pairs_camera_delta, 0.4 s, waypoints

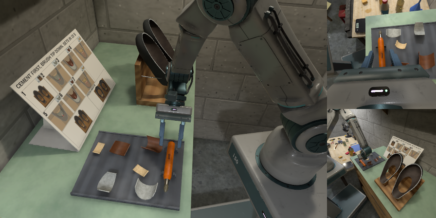R 22 108 722, -11 99 0, -99 -11 6, 46. Camera 665, 4 -75 -66

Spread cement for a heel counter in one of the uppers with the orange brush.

position x=+1 y=+58 z=+48 grip=+1
